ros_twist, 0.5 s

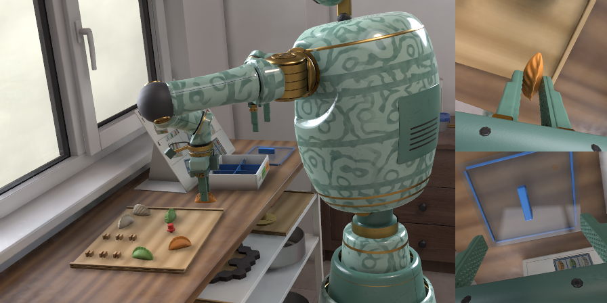R 588 -166 124, 0 0 -100, -43 90 0, 110. L 340 310 74, 1 0 -100, 63 -77 1, 21. Base. Camera -992 1359 740, 72 -62 -31, -67 -74 -9

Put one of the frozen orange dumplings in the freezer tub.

right_twist: {linear: {x: 0.000, y: 0.000, z: 0.000}, angular: {x: 0.00, y: 0.00, z: 0.00}}
right_gripper: {position: 0.110}
left_twist: {linear: {x: 0.172, y: -0.177, z: 0.057}, angular: {x: -0.05, y: -0.58, z: -0.08}}
left_gripper: {position: 0.018}
cmd_vel: {linear: {x: 0.000, y: 0.000}, angular: {z: 0.000}}
